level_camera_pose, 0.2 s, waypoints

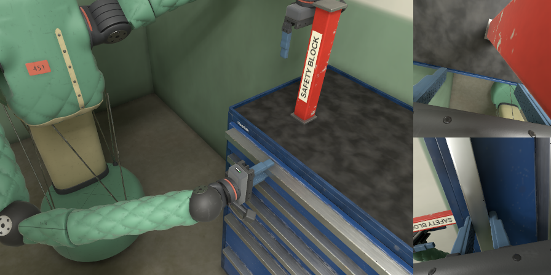R 163 661 631, 82 0 57, 0 100 0, 24. L 259 431 875, 0 100 0, -82 0 -57, 110. Camera 848, 0 66 75, 100 0 0
R541665408582500557500600500024 L565608469500600500418500443110

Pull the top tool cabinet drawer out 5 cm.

R534665403582500557500600500000
